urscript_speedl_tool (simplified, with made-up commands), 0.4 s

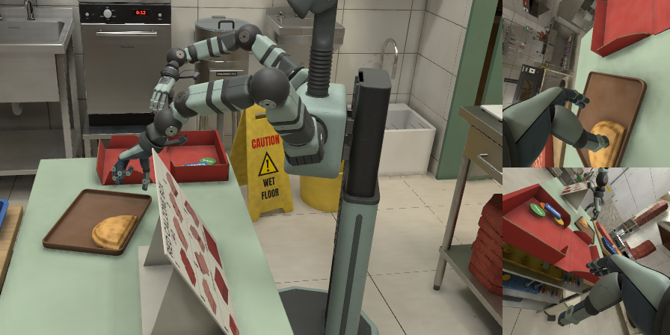R -263 717 1880, -7 98 -19, -28 -21 -94, 81, tips 12 -11 103, 18 89 104, 3 89 105, -11 90 102. L -274 715 1337, -7 97 -25, 91 -4 -41, 64, tips 12 -1 104, 20 -78 106, 6 -78 105, -8 -34 55. Base. Camera 1674, 2 44 90, 100 -5 0

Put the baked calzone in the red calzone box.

right: speedl(in_tool([0.000, 0.001, 0.000, 0.00, 0.00, 0.00]), a=5)
right: rq_move(0)
right: set_thumb([0.000, 0.000, 0.000])
right: set_index([0.000, 0.000, 0.000])
right: set_middle([0.000, 0.000, 0.000])
right: set_ring([0.000, 0.000, 0.000])
left: speedl(in_tool([-0.171, -0.022, 0.046, -0.10, -0.14, -0.53]), a=5)
left: rq_move(26)
left: set_thumb([0.000, 0.007, 0.000])
left: set_index([0.000, -0.006, 0.000])
left: set_middle([0.000, -0.007, 0.000])
left: set_ring([0.000, 0.000, 0.000])
set_base([0.000, 0.000, 0.000])
